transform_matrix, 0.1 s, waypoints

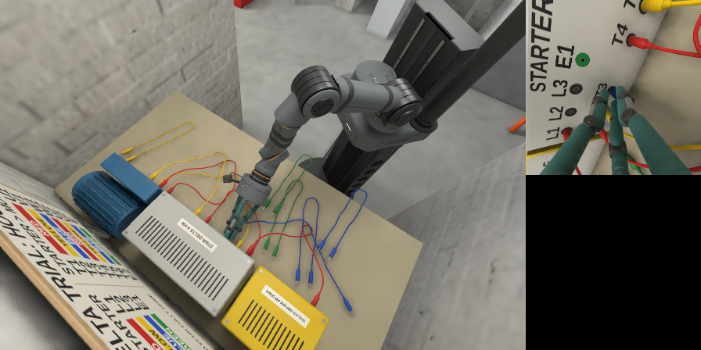R 628 332 63, 63 57 -53, 39 -82 -42, 16. Base. Camera 585 518 831, -13 -43 -90, -97 25 3
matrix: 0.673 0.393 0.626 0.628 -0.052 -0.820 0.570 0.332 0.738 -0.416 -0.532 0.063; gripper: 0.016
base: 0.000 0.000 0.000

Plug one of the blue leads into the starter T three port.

matrix: 0.672 0.394 0.627 0.626 -0.051 -0.820 0.570 0.332 0.738 -0.415 -0.531 0.064; gripper: 0.024
